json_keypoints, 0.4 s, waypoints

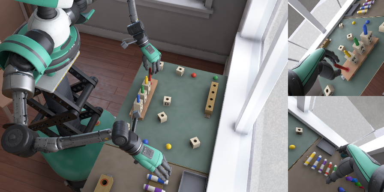R 602 -357 193, 0 -1 -100, 100 0 0, 96, tips 15 -12 123, 21 106 124, 4 106 125, -13 107 122, -28 104 102. L 435 163 123, 0 0 -100, -92 38 1, 22, tips 15 -28 124, 24 -65 125, 6 -65 125, -10 -40 66, -21 -40 59. Base. Camera 708 -805 1157, -19 60 -78, 95 31 1
{"right": {"points": [601.9, -356.8, 312.6, 543.6, -357.7, 192.7, 659.6, -357.2, 192.4], "thumb": [15.0, -12.0, 123.1], "index": [21.1, 105.7, 124.2], "middle": [4.0, 106.3, 125.3], "ring": [-12.5, 106.7, 121.6], "little": [-28.1, 104.4, 102.2]}, "left": {"points": [435.6, 162.7, 242.9, 415.4, 171.0, 123.0, 454.6, 154.8, 122.8], "thumb": [15.1, -27.9, 124.1], "index": [24.3, -65.3, 124.9], "middle": [6.2, -65.5, 125.1], "ring": [-9.9, -40.2, 65.9], "little": [-21.1, -39.6, 59.2]}, "base": [0.0, 0.0, 0.000]}

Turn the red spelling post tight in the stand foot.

{"right": {"points": [602.0, -357.3, 312.3, 543.7, -358.1, 192.5, 659.7, -357.6, 192.2], "thumb": [14.9, -12.0, 123.1]}, "left": {"points": [437.9, 163.3, 243.3, 419.3, 154.0, 123.3, 456.0, 173.3, 123.3], "thumb": [15.2, -29.0, 124.1], "index": [24.3, -64.6, 124.9], "middle": [6.2, -63.9, 125.2], "ring": [-9.9, -40.1, 65.8], "little": [-21.5, -39.6, 58.6]}}
